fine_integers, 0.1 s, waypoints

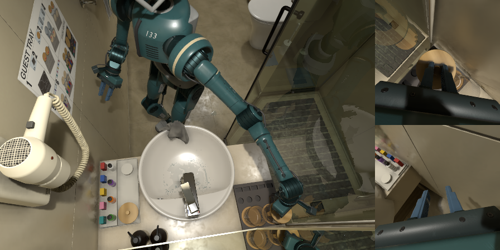R 369 -41 982, 66 14 -74, 20 -98 0, 35. L 91 866 941, 2 37 -93, 100 -3 1, 16. Base. Camera 458 641 1912, -29 -30 -91, -76 64 3
36861,-4130,98203,-28414,-2891,-11064,3516,9117,86634,94126,-20484,-19902,-4097,1642,0,0,0

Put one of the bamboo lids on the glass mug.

36882,-4145,98136,-28430,-2886,-10986,3516,9123,86639,93995,-20483,-19902,-4106,3042,6,-10,-3
